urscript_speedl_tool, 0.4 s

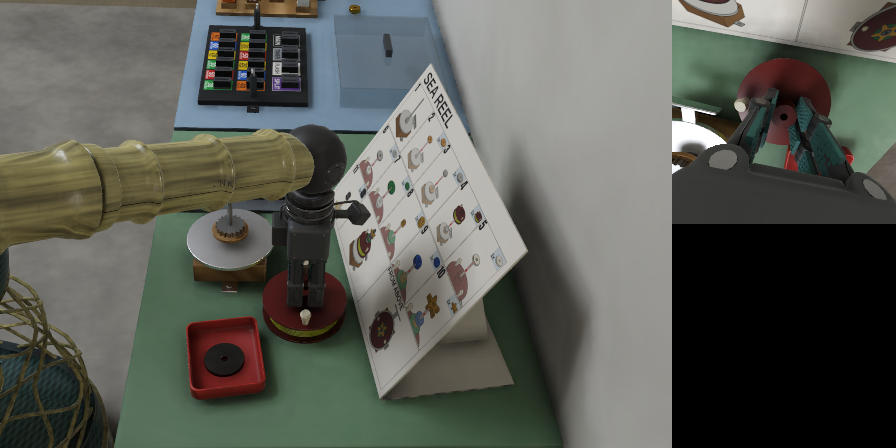R 2 826 784, -1 100 0, 3 0 -100, 26. Camera 881, 4 67 74, 100 -6 0

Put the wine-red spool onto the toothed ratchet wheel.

speedl(in_tool([0.000, 0.002, -0.078, 0.00, 0.00, 0.00]), a=5)
rq_move(215)
